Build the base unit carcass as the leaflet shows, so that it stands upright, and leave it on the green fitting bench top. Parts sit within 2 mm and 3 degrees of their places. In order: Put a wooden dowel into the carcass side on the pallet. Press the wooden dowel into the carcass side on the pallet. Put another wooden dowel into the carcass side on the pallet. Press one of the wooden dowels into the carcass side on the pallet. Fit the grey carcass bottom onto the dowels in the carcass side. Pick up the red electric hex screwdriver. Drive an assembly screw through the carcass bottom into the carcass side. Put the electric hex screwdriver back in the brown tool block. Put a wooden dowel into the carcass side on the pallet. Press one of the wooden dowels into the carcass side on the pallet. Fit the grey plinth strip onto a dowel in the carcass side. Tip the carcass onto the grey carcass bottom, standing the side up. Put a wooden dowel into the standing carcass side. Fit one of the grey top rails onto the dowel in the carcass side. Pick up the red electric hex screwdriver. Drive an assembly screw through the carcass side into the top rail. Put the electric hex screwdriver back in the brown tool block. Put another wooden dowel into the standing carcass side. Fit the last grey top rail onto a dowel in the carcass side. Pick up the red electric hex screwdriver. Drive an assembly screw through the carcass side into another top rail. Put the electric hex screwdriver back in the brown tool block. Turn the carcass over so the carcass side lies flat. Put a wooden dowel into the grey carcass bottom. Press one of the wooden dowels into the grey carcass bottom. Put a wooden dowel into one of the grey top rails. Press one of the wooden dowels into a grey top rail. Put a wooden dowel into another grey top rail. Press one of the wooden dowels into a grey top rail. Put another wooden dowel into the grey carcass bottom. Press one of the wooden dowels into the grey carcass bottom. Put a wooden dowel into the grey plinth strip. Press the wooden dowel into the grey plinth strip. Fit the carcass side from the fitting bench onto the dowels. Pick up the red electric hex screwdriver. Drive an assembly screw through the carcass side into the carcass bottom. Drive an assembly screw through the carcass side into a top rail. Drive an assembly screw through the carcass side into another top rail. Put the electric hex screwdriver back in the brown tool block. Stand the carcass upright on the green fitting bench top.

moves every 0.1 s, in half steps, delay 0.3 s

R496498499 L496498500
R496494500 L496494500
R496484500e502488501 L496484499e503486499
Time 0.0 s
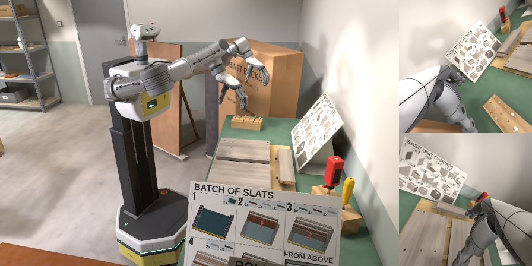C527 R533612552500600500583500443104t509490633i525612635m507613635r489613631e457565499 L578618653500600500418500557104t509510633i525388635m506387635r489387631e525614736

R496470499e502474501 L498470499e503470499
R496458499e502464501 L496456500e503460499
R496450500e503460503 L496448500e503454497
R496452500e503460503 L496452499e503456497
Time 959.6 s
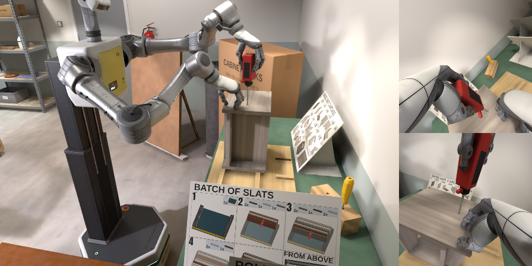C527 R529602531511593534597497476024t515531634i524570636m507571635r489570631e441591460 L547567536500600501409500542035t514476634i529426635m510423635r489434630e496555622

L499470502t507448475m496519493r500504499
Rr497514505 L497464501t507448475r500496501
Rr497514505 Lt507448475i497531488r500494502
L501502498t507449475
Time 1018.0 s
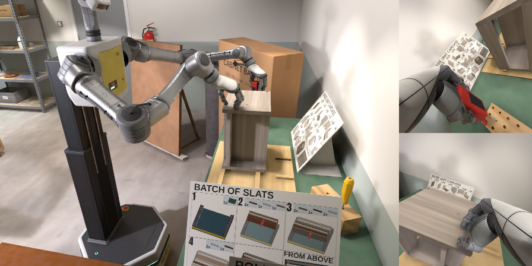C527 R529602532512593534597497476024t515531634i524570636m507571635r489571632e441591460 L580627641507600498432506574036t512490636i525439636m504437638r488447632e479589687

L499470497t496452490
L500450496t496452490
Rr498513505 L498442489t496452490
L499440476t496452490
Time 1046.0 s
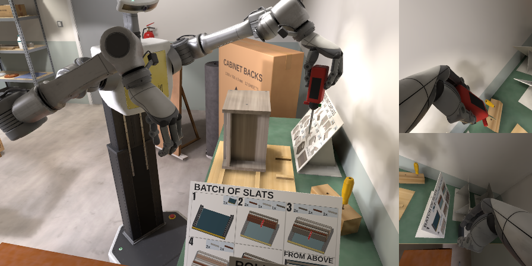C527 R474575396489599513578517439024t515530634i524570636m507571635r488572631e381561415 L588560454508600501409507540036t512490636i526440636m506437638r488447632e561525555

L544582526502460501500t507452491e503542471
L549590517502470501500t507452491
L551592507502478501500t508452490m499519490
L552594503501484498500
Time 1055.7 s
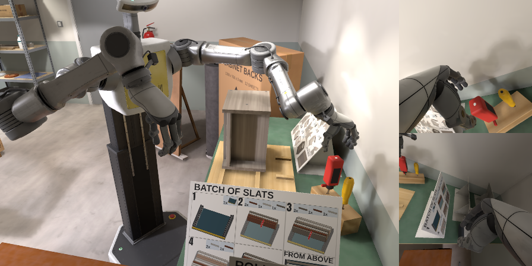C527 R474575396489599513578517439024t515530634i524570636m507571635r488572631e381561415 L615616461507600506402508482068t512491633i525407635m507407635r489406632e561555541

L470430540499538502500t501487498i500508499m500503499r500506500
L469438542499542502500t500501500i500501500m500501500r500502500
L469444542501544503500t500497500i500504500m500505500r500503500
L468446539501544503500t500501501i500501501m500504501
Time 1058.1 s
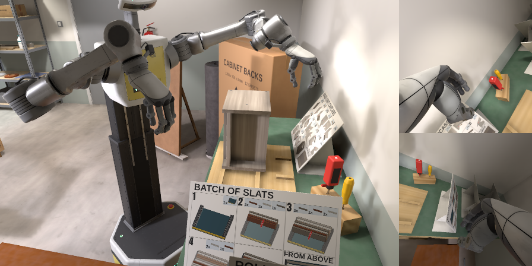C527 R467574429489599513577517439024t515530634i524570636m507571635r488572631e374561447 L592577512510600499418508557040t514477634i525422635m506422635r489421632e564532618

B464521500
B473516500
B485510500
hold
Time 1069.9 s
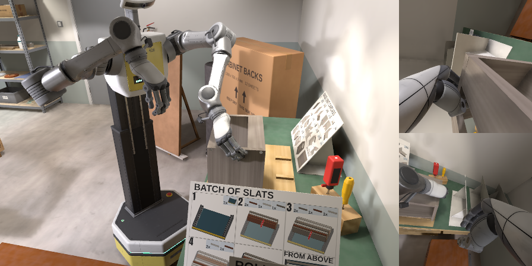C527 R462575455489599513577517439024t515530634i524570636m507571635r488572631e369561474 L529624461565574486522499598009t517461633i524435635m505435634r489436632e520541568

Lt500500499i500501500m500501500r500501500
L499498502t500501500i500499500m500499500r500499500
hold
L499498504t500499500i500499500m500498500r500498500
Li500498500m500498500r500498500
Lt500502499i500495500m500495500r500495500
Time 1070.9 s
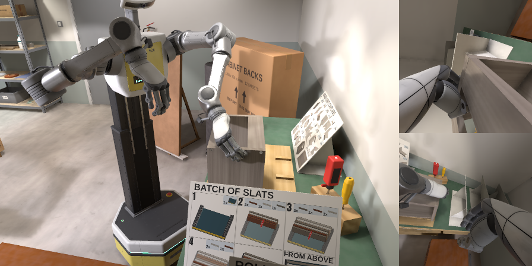C527 R462575455489599513577517439024t515530634i524570636m507571635r488572631e369561474 L529623460565574485522500598022t516467633i524429635m505429635r489430632e520541568

Li500499500
Lm500501501
Lt500499500i500501500
Lm500501500
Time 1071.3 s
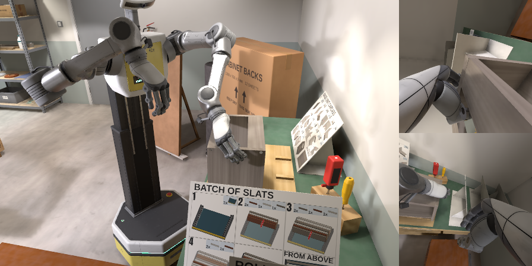C527 R462575455489599513577517439024t515530634i524570636m507571635r488572631e369561474 L529624460565574486522500598041t514478634i525421635m506421636r488421632e520541568

hold
L502498505
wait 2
L500494506
Rt499497500i500504500m500503500r500503500 L493472506
Rt499493500i500507500m500507500r500507500 L488448508e484460498
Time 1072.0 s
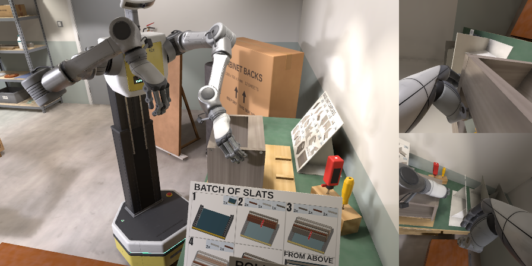C527 R462575455489599513577517439024t515530634i524570636m507571635r488572631e369561474 L529624460565574486522500598040t514477634i525422635m506421636r488421632e520541568

Rt499493500i500508500m500507500r500507500 L488436519501500503500e488444508
R502498505500502500500m500505500 L489436534503498508500e503444520
R525506508499512497500 L501452565503498514500e532446545
R552516509496526494500 L515470594505498521500
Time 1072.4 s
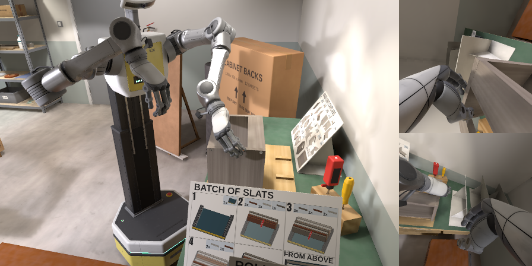C527 R462575455489599513577517439036t514525634i524576636m507577635r488577631e369561474 L527615462565575485522500598040t514477634i525422635m506421636r488421632e519533570

R577524513495536492500 L525482608505496526500
R591528514495544492500 L524486610507496526500
R594532513495548490500 L520486609507498526500e551466584
R590532511494548489500 L518484610507496526500e544466586
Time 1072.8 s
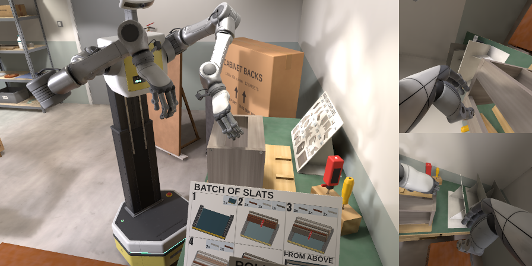C527 R472578456495599513566513426039t514523634i525579636m507579635r488579631e378563474 L528607479554583488521501598040t514477634i525422635m506421636r489421632e531521585

R589532513494546489500 L516484609507496526500e540470591
R590532516494548489500 L518484610507498526500e535472593
R593534515494548489500 L519486610507498526500e526472594
R595534515494548489500 L520490609507496526500
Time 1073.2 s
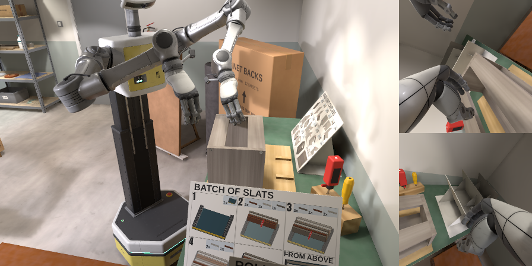C527 R494586457506599510536507407040t514523634i525579636m507579635r488579631e398568475 L531604503538592492519501598040t514477634i525422635m506421636r489421632e542514606

R593536515494548489500 L517508595507496522500
R587540512494544489500 L513528578506498517500
R564560507495534492500 L506538545504498512500
R536578506496522494500 L500538517
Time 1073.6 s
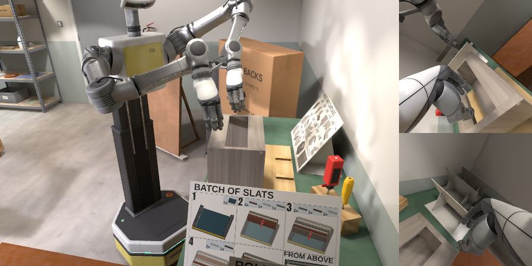C527 R515593460516599502501502400040t514523634i525579636m507579635r488579631e421572483 L535603525521598495517501599040t514477634i525422635m506421636r489421632e548511628

R513568501e517532517 L496522500
R498548499e506520507 L493506497
R494522500
hold
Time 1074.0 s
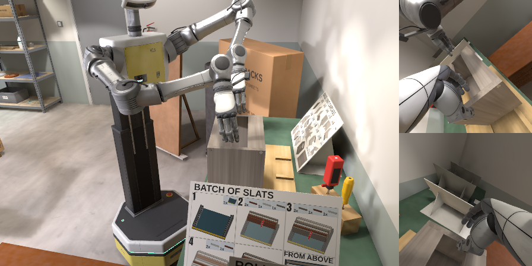C527 R526608461520598497484500401040t514523634i525579636m507579635r488579631e431579491 L536611531515599497516500599040t514477634i525422635m506421636r489421632e552516632

hold
hold
hold
hold
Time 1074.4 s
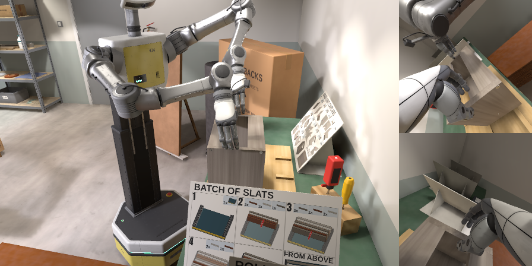C527 R525610461521598497484500401040t514523634i525579636m507579635r488579631e431580491 L536610531515599497516500599040t514477634i525422635m506421636r489421632e552516632

R494498500
R493498497 L493498497
hold
hold
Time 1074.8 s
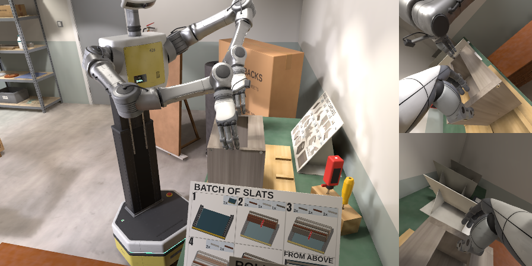C527 R525611461521598497484500401040t514523634i525579636m507579635r488579631e431580491 L536611531515599497516500599040t514477634i525422635m506421636r489421632e552516632

hold
hold
R497516501 L497518501
R497536501 L497538501
R497542501 L498544499
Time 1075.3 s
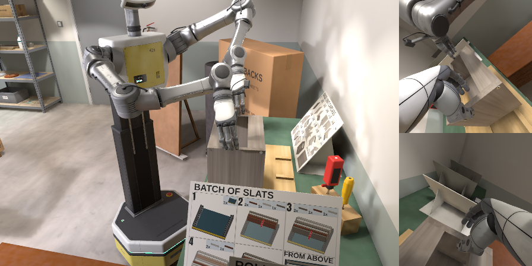C527 R525611460521598497484500401040t514523634i525579636m507579635r488579631e430581490 L535611530515599497516500599040t514477634i525422635m506421636r489421632e552516631

R497538501 L498538499
R497534501 L497532501
R495524502 L495526502
R495512502 L495514502
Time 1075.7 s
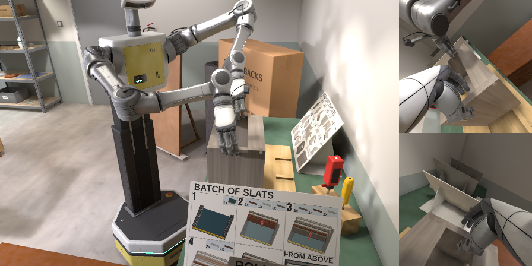C527 R525618460520598497484500401040t514523634i525579636m507579635r488579631e430585491 L536618530515599498516500599040t514477634i525422635m506421636r489421632e555525630

hold
hold
hold
hold
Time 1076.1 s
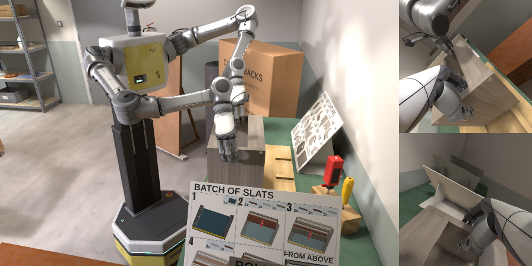C527 R525623461521598497484500401040t514523634i525579636m507579635r488579631e430588492 L535623530515599497516500599040t514477634i525422635m506421636r489421632e557529629

hold
L499498504
hold
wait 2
R497498501t501506500i500495500m500497500r500496500 Lt500497500i500503500m500504500r500505499
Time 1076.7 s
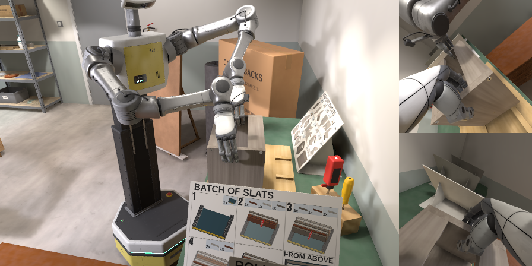C527 R525623460521598497484500401040t514523634i525579636m507579635r488579631e430588492 L536623531515599497516500599040t514477634i525422635m506421636r489421632e557529630

Rt501507500i500493500m500495500r500495500 Lt501495500i500505500m500506500r500506499
Rr500495500 Li500505500r500506500
Rt501505500i500493500m500495500r500495500 Lt501496500i500505500m500506500r500505500
Rt501504500i500493500m500495500r500495500 Lt501497500i500505500m500506500r500505500
Rt501504500i500493499m500495500r500495500 Lt501497500i500505500m500506500r500505500
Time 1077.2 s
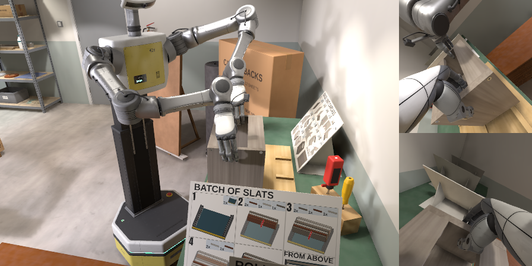C527 R525623461521598497484500401028t515529634i525573636m507574635r488574631e430587492 L536623531515599497516500599031t515473634i525426635m506426636r489427631e557529630

Rt501504500i500493499m500495500r500495500 Lt501496500i500505500m500506499r500505500
Rt501504500i500494500m500495500r500495500 Li500505500m500506499r500505500
Rt500500499m500495500r500495500 Lt501496500i500505500m500505500r500505500
Ri500501500m500495500r500495500 Lt501496500i500505500m501500500r500505500
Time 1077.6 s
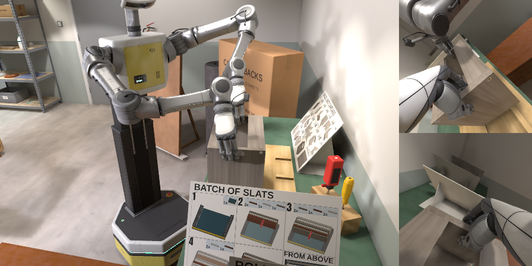C527 R525623461521598497484500401017t516534634i525565635m507568635r488568631e430587492 L536623531515599497516500599021t515470634i525432635m506433636r489433631e557529630

Rm500495500r500495500 Lt501496500i500505500m500499500r500501500
Rm500495500r500495500 Lt500499500i500501500m500501500r500501500
Rt501510498i499492498m500498499r500498499 Lt502480493i498511495m499508497r500504499
Rt503531489i497480493m499493496r500495498 Lt505462482i496522490m499513494r500507497
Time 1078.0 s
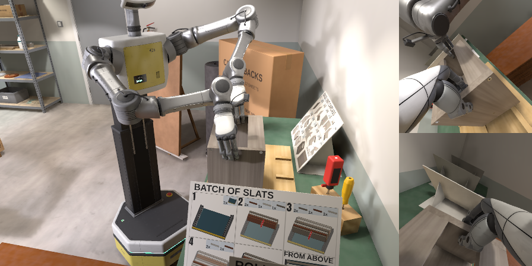C527 R525623460521598497484500401015t516533634i525564636m507563636r488563632e430587492 L535623530515599497516500599014t516466634i525437636m507435635r489437632e557528630

Rt506547475i496472486m499487492r501492497 Lt507451470i495529484m499517491r500509496
Rt507549471i495471485m499485492r501492497 L497498501t507452471r500509496
Rt507549471i496470484m499484492r500491496 Lt507452471i496529485
Rt507549471i495470484 Lt507452471
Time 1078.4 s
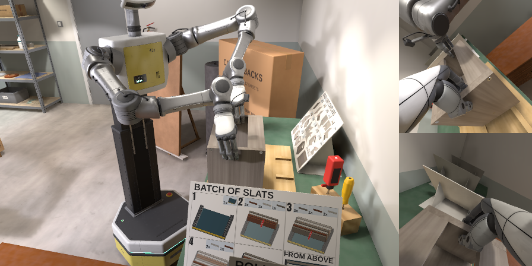C527 R525623460521598497484500401010t516535634i524561635m506562635r488562632e430587492 L535623530515599497516500599010t516464633i524438635m506438635r488437631e557529630

Rt507548471 Lt507452471
Rt507549471 Lt507452471m500516492
Rt507549471 Lt507452471
R497484503t507549471 L496484500t506452471e491482490
R495458502t507549471e506474496 L492460499t506452471
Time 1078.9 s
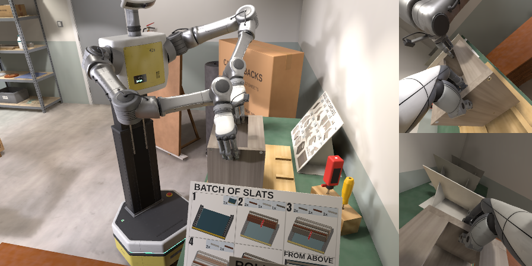C527 R525623460521598497484500401009t516536634i525561635m505562635r488562632e429588492 L536623530515599497517500599009t516463633i525438635m506438635r488437631e557528630

R482440495500496500500t507549471e494468487 L472442495500496500500t506452471
R463440490498492499500t507549471e472476478 L439442491501490498500t506452471
R446450484498488499500t507549471e457486473 L411448485499486497500t506452471
R442462478500486500500t506549471e451488472 L402462481498484499500t506452471
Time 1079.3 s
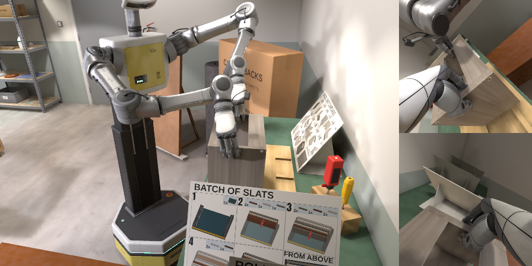C527 R525618460520598497486500401009t516536634i525561635m505561635r488562632e428584490 L535618530514599498515500599009t516464634i525438635m507438635r488437631e554523629

R445474476502484501500t506549471e445492475 L404474478500484500500t506452471
R450482479502484501500t506549471e447494477 L408480477500484500500t506452471
R452480481501484498500t506549471e446496479 L410480478500484500500t506452471
R450478485501486498500t506549471e447496482 L408478482500484500500t506452471m499516492
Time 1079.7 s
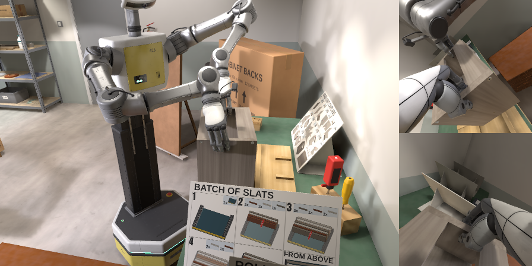C527 R513611455520598499496499400009t516535634i525561635m504561635r488561631e416583483 L515612526515599500504500600009t516464634i525438635m507438635r488437631e550519619

R446476485502486501500t506549471e446492484 L407476481499484497500t506452471
R445476487502484501500t506549471e446492485 L407478481499484497500t506452471r501508497
R447476486500486500500t506549471e447492488 L407478479498484499500t506452471
R450478485500486500500t506549470e450490489 L410478478500484500500t506452471
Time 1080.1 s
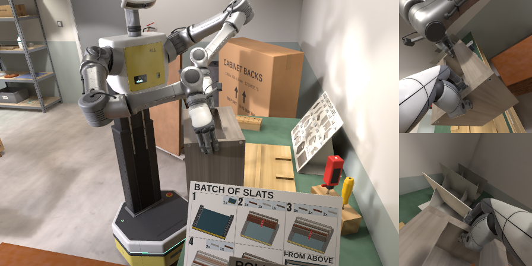C527 R503609450521598502508500400009t516536634i525561635m504561635r488562631e402582479 L497609520515599502491499600009t516464634i525439635m508438635r488438631e541516603

R458480488500486500500t506549471e452490492 L422480480500486500500t506452471
R466482493502490501500t506549471e465492495 L439482487498490499500t506452471
R478484500502494501500t505549471e482492497 L462484494498494499500t506452471
R492486505t505549470i494470483 L487488501t506452471r500509496
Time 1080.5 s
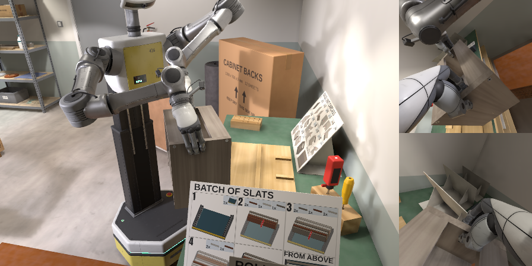C527 R492607446521598504520500402009t516536634i525561635m504561635r488561631e390580476 L477607515515599504479499598009t516464634i525439635m508438635r489438631e527512587

Rt505549470 Lt506452471i495528485
Rt505549470 Lt506452471
Rt505549471 Lt506452471
Rt505549471 Lt506452470
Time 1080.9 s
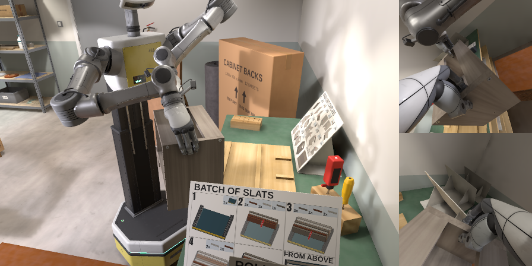C527 R490606445520598505523500403009t516536634i525561635m504561635r488561631e386579475 L472606514515599504477500597009t516464634i525439635m508438635r489438631e522511583

Rt505549471 Lt506452470
Rt505549471i494469483 Lt506452471
Rt505549471m501484491 Lt506452471 B500501504
Rt505549471 Lt506452471 B500504512
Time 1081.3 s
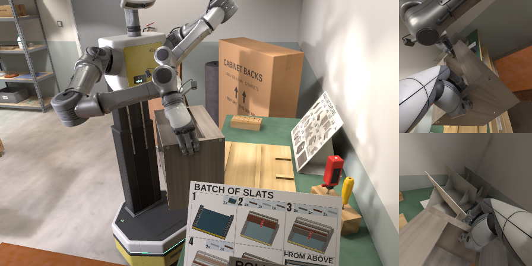C527 R490606445520598505523500403009t516535634i525561635m504561635r488561631e386579475 L472606513515599504477500597009t516464634i525439635m508438635r489438631e522511583

Rt505549471 Lt506452471 B501507522
Rt505549471m500485492 Lt506452471 B502509531
Rt505549471r501492497 Lt506452471 B502511539
Rt504549471 Lt506452471 B502514546
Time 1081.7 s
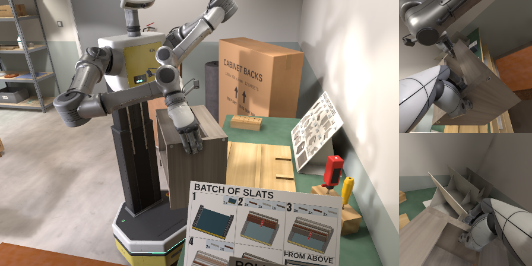C527 R496606448520598506527501404009t516535634i525561636m506561635r488561631e393579476 L477606516515599504473500596009t516464634i525439635m508438635r489438631e525512589

Rt504549471 Lt506452471 B502516554
Rt504549471 Lt506452471 B502518561
Rt504549471 Lt506452471 B502520567
Rt504549471 Lt506452471 B502521571
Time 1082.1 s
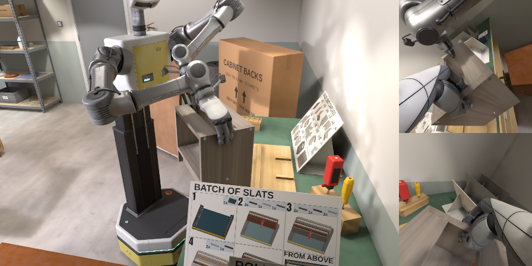C527 R526606466519598509540501408009t516536634i525561636m506561635r489562631e419579478 L497606531514599506460500592009t516464634i525439635m508438635r489438631e534512609

Rt504549471 Lt506452471 B502522575
R497488507t504549471 Lt506452471 B503523578
Rt504549471 L494490504t506452471 B503524580
Rt504549471 Lt506452471 B502524580
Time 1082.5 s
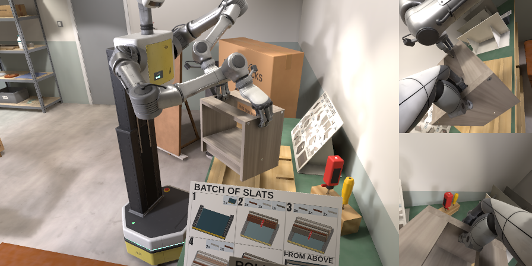C527 R565606501517598513559501419009t516536634i525561636m506561635r489562631e458579490 L523606558513599509441500581009t516464634i525439635m508438635r489438631e542511642

Rt504549471 Lt506452471 B502524580
Rt504549471 Lt506452471 B502523577
Rt504549471 Lt506452471 B502522574
Rt504549471 Lt506452471 B502521571
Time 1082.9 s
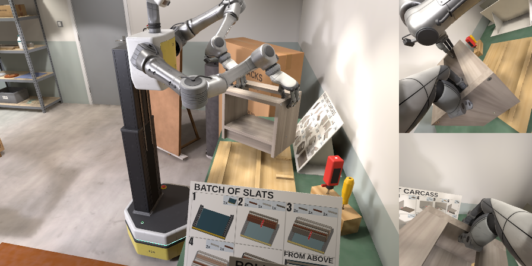C527 R599606550513598516577501436009t516536634i525561636m506561635r489562631e498579512 L544606595510599512423500564009t516464634i525439635m508438635r489438631e542511681

Rt504549471 Lt506452471 B503519566
Rt504549471 Lt506452471 B503517560
Rt504548471r500491496 Lt506452471 B502516554
Rt504548471 Lt506452471i495527486r500508497 B501514547
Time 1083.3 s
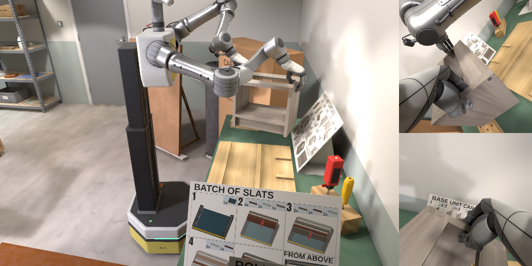C527 R618606599509598519589500454009t516536634i525561636m506561635r489562632e527579540 L555606631507599514411500546009t516464634i525439635m508438635r489438631e535511714

Rt504548471 Lt506452471 B501511538
Rt504549471 Lt506452471m497516492 B501509529
Rt504548471 Lt506452471 B501506521
Rt504548471 Lt506452471 B501503512
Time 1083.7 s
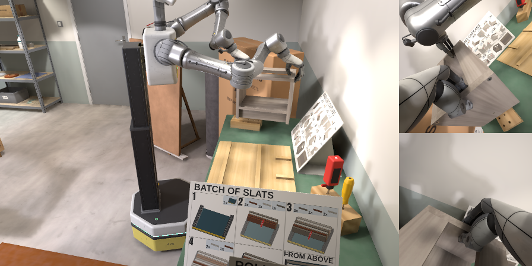C527 R625606634506598520595500467009t516536634i525560636m506561635r489562631e544579562 L558606656505599515405500533009t516464634i525439635m508438635r489438631e525511735

Rt504548471 Lt506452470m501515492
Rt504548471 Lt506452471
Rt504548471 Lt506452470
Rt504548471 Lt506452471m498516492
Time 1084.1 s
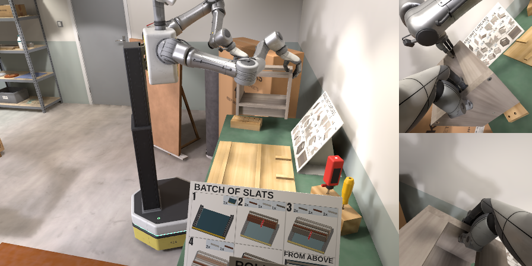C527 R626606644506598520596500471009t516536634i525561636m506561635r489562631e548579569 L558606663504599515404500529009t516464634i525439635m505438635r489438631e522512741

Rt503548471 Lt506452471r500509496
Rt503548471r500492497 Lt506452471
Rt503548471 Lt506452471
Rt503548471 Lt506452471
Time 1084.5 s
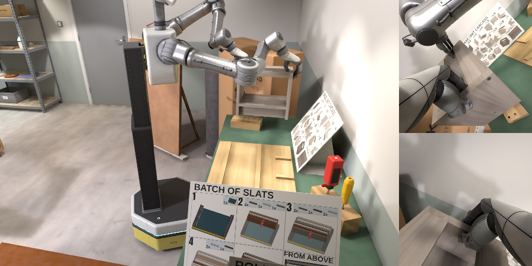C527 R626606643506598520596500471009t516536634i525560636m506561635r489562631e548579569 L558606662505599515404500529009t516464634i525439635m507438635r489438631e522511741

Rt503548471r500491496 Lt506452471
Rt503548471 Lt506452471
R506488507500498500500t503548471 L506490502500498500500t506452471
R532488517500494500500t503548471 L531490503500494500500t506452471
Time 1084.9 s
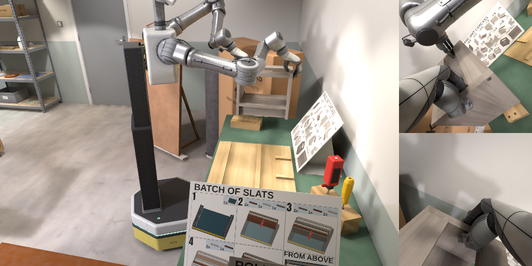C527 R626606643506598520596500471009t516536634i525561636m506561635r488562631e548579569 L558606662504599515404500529009t516464634i525439635m506438635r489438631e522512741

R557490520500494500500t503548471 L552492503500492500500t506452471
R568492518500494500500t503548471r501492497 L564494501500492500500t506452471
R569492510501494498500t503548471m500486492 L566494496501494498500t506452471e512518479
R565490497t503548471 L563494488499496497500t506452471e513518473
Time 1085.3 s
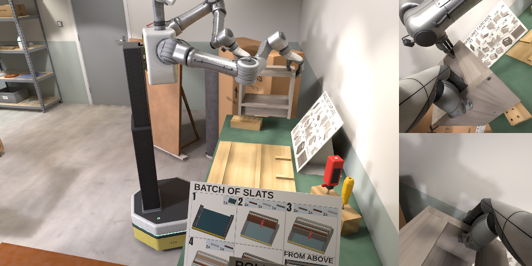C527 R634606645504598520597501475009t516535634i525560636m506561635r488561631e550579574 L565606662503599515403499526009t516464634i525439635m506438635r489438631e523513740

R560488489t503548472r500491496 L560492484t506452471e515522473
R560488484501500498500t503548472m498487494 L560490484t506452471e515526472
R560490484t503548472 L561492487t506452471e516526470
R561492487t503548472 L563494488t506452471e517530468
